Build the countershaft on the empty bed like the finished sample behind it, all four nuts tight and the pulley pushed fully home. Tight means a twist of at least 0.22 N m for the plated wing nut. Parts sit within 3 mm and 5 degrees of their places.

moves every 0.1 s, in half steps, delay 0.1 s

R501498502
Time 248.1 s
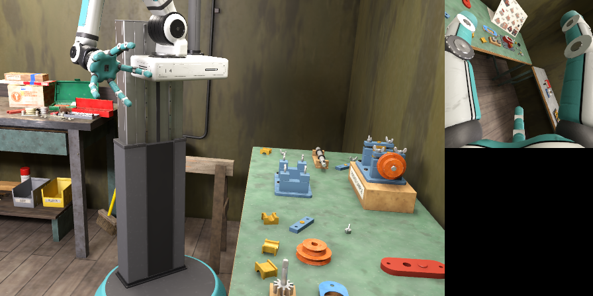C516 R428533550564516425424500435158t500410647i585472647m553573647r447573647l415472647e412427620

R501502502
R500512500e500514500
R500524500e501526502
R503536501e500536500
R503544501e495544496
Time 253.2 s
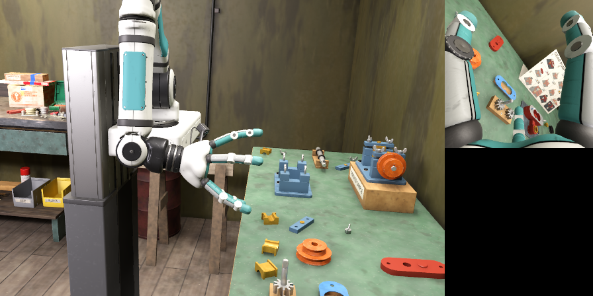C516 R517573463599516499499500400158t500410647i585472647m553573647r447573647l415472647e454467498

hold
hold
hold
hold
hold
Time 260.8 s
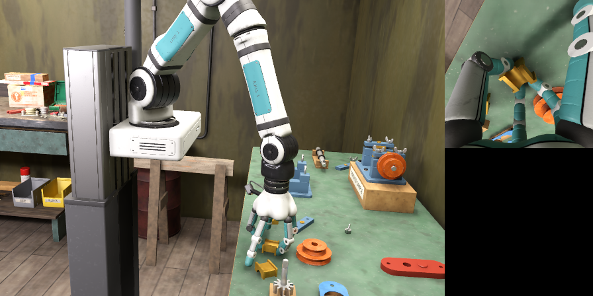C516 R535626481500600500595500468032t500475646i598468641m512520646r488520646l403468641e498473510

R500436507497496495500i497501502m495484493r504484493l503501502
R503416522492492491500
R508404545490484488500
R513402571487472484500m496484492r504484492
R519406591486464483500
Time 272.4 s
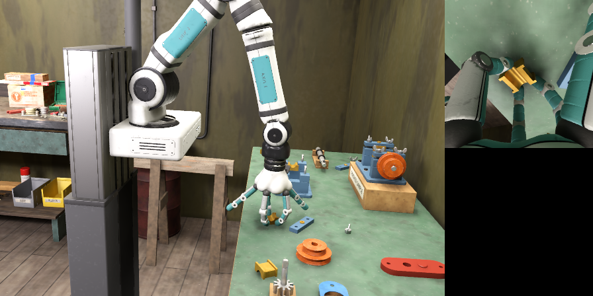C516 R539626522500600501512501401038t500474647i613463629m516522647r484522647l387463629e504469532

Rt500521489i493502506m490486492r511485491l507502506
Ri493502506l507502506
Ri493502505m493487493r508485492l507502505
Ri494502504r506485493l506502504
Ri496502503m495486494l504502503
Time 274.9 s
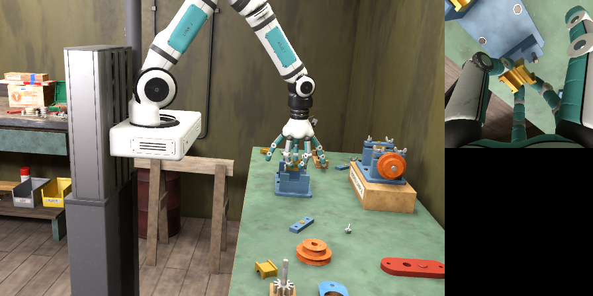C516 R564602576500600501488501401032t500475647i590471645m513520645r486520646l410471645e497464558

R496508498
hold
hold
hold
R499498498502500499500m500485494r501484493
R498502497503500501500
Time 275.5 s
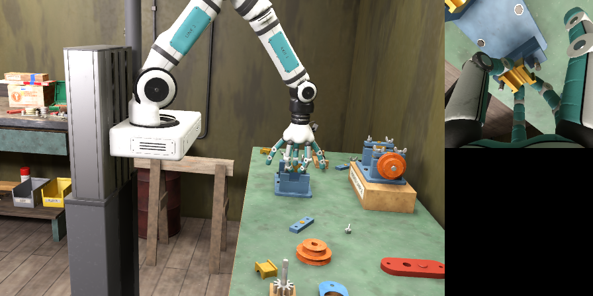C516 R564606576500600501488501401032t500475647i589471645m514520645r486520646l411471645e500466559

R498510497503500501500
R498518497
R498524497
R499526498m501485495r500483494
R499522498
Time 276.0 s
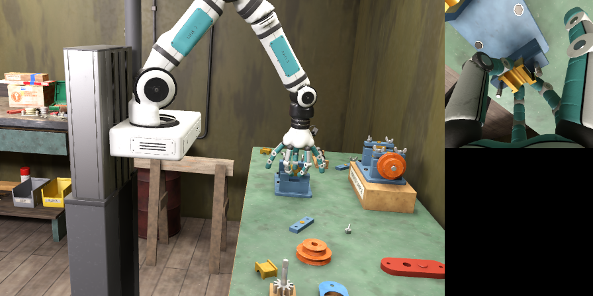C516 R564610576499600502488502401032t500475647i589471645m514520645r486520646l411471645e503468559

R497520499
R497512499
R499506498
hold
hold
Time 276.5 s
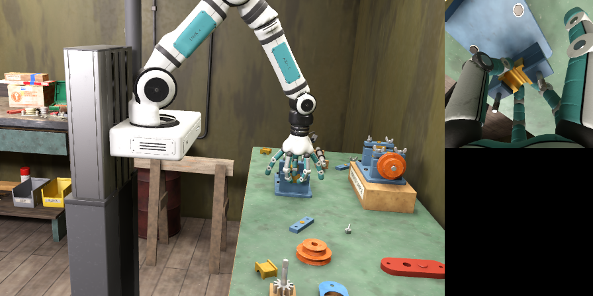C516 R565615576499600502488502401033t500475647i589471645m514520646r486520646l411471645e506470560

Rm502485494r499483493
hold
R499498498t500516492m498491496r503490495
Rt500506498m501496499r500496499
Rt500499500m501500500r500501500
Rm501500500r499500500
Rm501500500r499500500
Rt500500499m501501500r499500500
Rt500498500m503502500r498502500
Rt500495499i508497496m504504500r496504500l492497496
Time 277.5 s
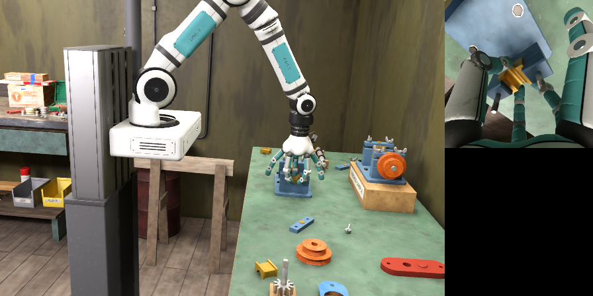C516 R565615576499600502488502401037t500473647i589471645m514522646r486522646l411471645e506470560

Ri513496492r495504500l487496492
Rt500498500i513496492m502502501r497502500l487496492
Ri513496491r499501500l487496491
hold
Ri507498495l493498495
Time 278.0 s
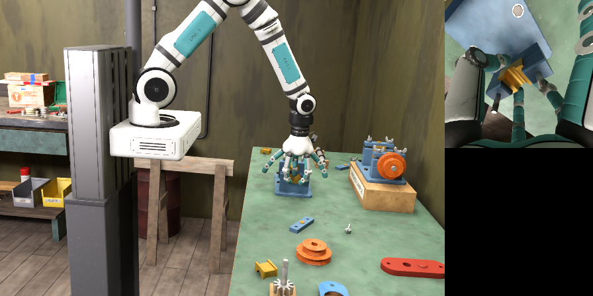C516 R565615576499600502488502401047t500468647i603467637m518526647r481525646l397467637e506470560

Ri505498496l495498496
Ri505498496l495498496
R496494498
R496486498
R497468499
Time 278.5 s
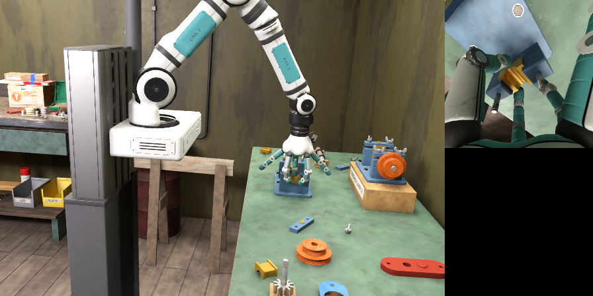C516 R565615576499600502488502401047t500469647i613463629m518525647r481526646l387463629e506470560

R498450501502500499500t500502500m499498500r501499500
R501436504503502498500t500505500m497496500r503496500
R503428512507506496500
R510436534517516489500t500504499m498497499r502498499
R517450558527528482500t500509496i497501502m495493497r505494497l503501502
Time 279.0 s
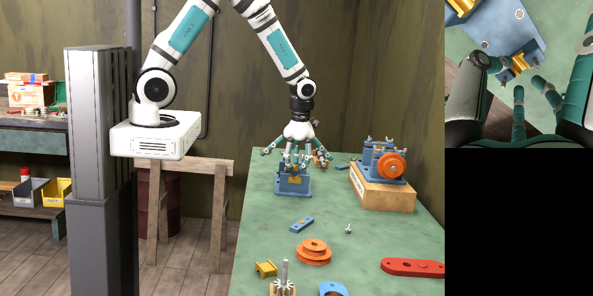C516 R565601578502600505486505401039t500473647i613463629m516523647r483523647l387463629e496463558

R525470582533538478500t500501500i499500500m500499500r500499500l500501500
R530488597536542474500t500498501i501500499m501501501l499500499
R532498603531544475500
R531500602527544475500
R526498588522538479500
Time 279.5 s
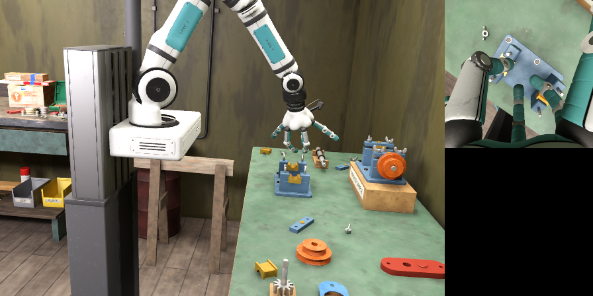C516 R573594601528592527458537417035t500474646i613463629m515521647r484521646l387464629e491461561

R521498572515530483500
R520498568512528485500
R518496565510526486500
R514496555508522490500
R516494550506522491500
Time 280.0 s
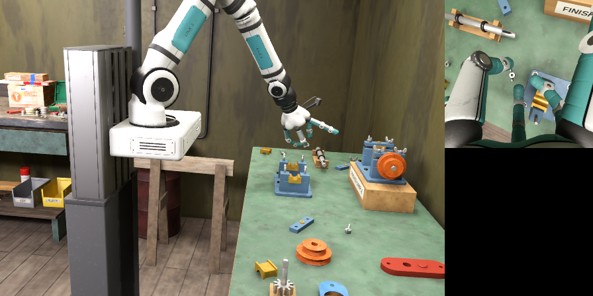C516 R581594622551582527443556439036t500474646i613463629m516521647r484521646l387464629e493465571

R513498546505522492500
R512498547505520492500
R518502560508528490500
R528516587511542488500
R533532605512552490500
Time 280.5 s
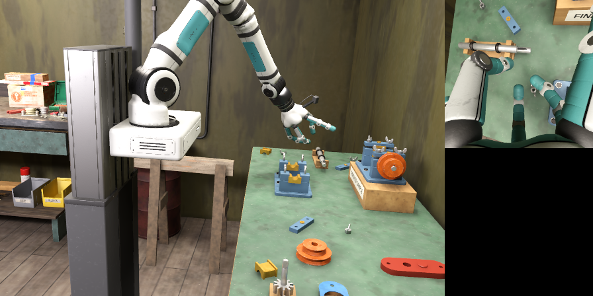C516 R586594637562576519436563456036t500474646i613463629m516521647r484521646l387464629e495470582

R531548606514554493500
R528556594516552495500
R522554574516544495500
R516546554514532496500
R509528532511520498500
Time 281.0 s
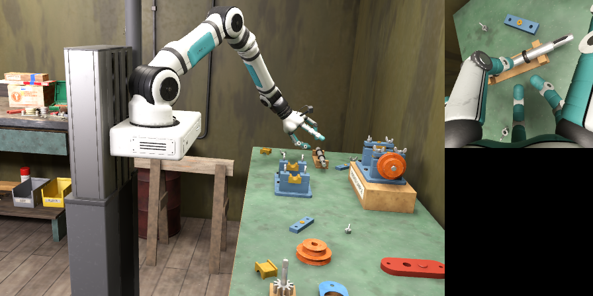C516 R595607663570571495429570498036t500474646i613463629m516521647r484521646l387464629e502495606

R503512515
R499502503502502499500
hold
hold
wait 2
R499494498
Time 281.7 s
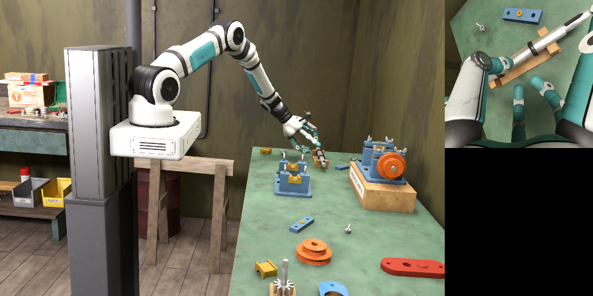C516 R597612668570571492430571508036t500474646i613463629m516521647r484521646l387464629e503503610

hold
hold
hold
R501502497
R506508498500502500500
R518518495
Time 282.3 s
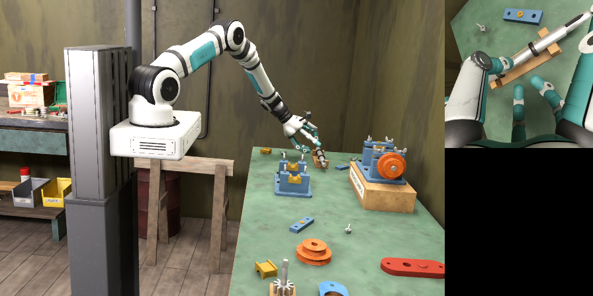C516 R597612668570571492430571508036t500474646i613463629m516521647r484521646l387464629e503503610

R527528494
R532532494
R530532495
R521522496
R511508498
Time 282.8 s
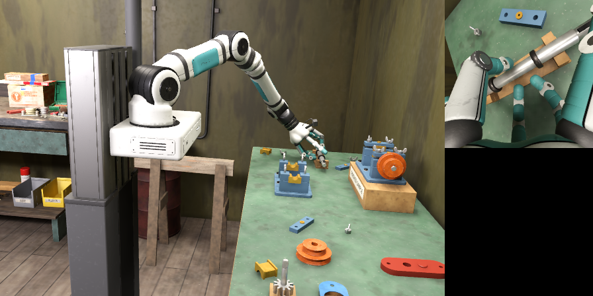C516 R605620667570571491430571509036t500474646i613463629m516521647r484521646l387464629e508513611

R503500498502500499500
Rm500501500
hold
Rt500501500m499500500r501500500
Rt500505500m497497500r503498500
hold
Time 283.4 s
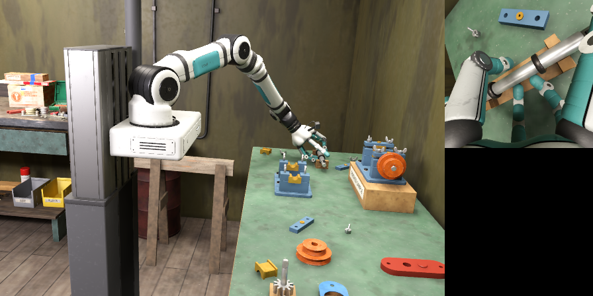C516 R606621667570571491430571509035t500474646i613463629m515520646r484520646l387464629e509515611

Rt500505500r503498500
Rt500505500m497497500r502497500
Rt500505500m497497500
Rt500505500m497497500r502497500
Rt500499500m498496500r502497501
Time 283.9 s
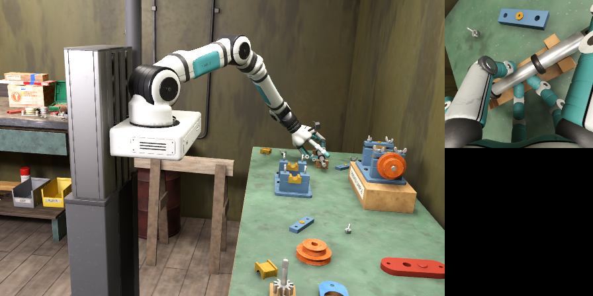C516 R607622666570571491430571509023t500482647i613463629m511516646r488517646l387464629e509515611

Rm501500500
Rt500508496i499500501m497496497r502497497l501500501
Rt500520489i495501505m491487491r508488491l505501504
Rt500529481i494502505m486480484r514481484l506502505
Rt500529479i494502505m485478483r514479484l506502505
Ri494502505m488478483r511479485l506502505
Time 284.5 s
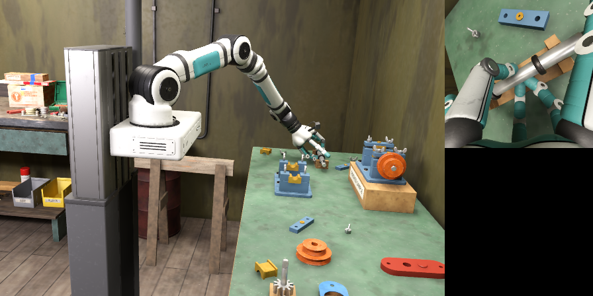C516 R607622666570571491430571509015t500485646i608465633m507514645r493515644l392465633e509515611

Ri494502505m489478484l506502505
Ri494502505r509480486l506502504
Ri494502504r509479486l506502504
Rm490477484l506502504
Rr508479486l507502504
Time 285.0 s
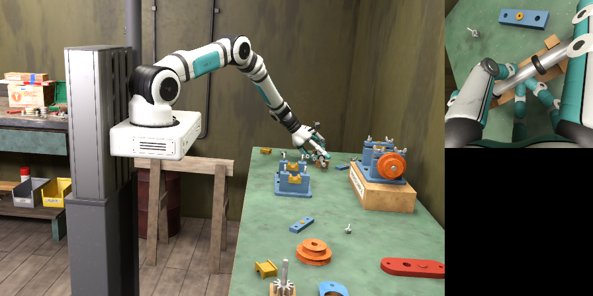C516 R607622666570571491430571509015t500485646i599468640m507514645r493514644l400468639e509515611

R494496499i496501502l507502504
Ri495502503l506502503
Ri495502503m491477484l505502503
hold
Rt500529478i497501501r507479486
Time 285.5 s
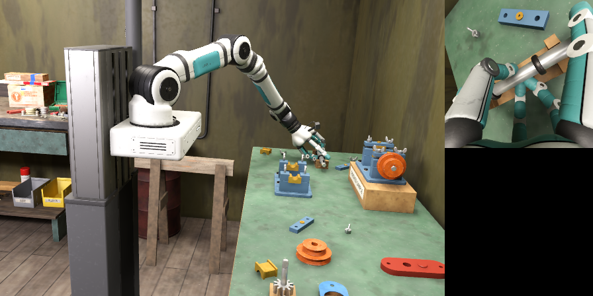C516 R607622666570571491430571509015t500485646i594470643m507514645r493514644l409471644e509515611

hold
R494494499
R494492499i498501501m492476484r506479487
R494480499
R494460499
R491438494
R489422483499500498500
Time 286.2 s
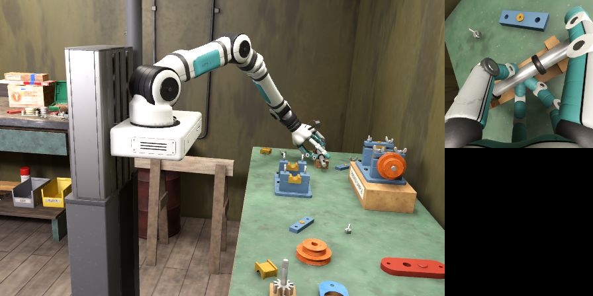C516 R606619666570571491430571509015t500485646i590471645m507514645r492514645l410471645e508512610

R480416465496500498500
R469416446494500499500t500529477m493476484r505478487
R460428428493498497500
R454446418492498495500
R451464410
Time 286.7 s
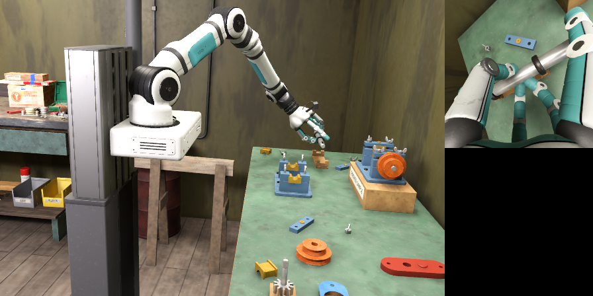C516 R600599655572569490431572506015t500485645i589471645m507514645r492514645l410471645e502491602

R450480409496498498500
R449492407496498498500t500530477m494475484r504478487
R449496407499498498500
R450496409
R450496409501500502500t500529478r504478488
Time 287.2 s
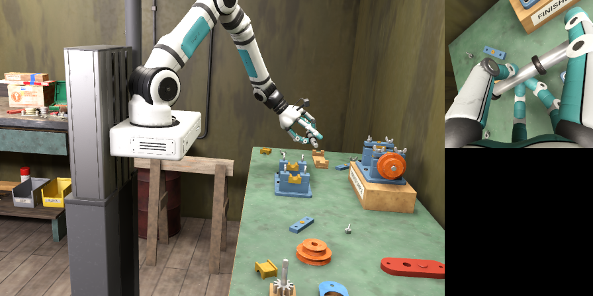C516 R586594631574567490433574502015t500485645i589471645m507514645r492514645l410471645e494474590

R450496409501500502500
R449496407504502502500
R448502410507502503500t500530477m495475484r503478488
R452510412507504503500
R457522420505504504500
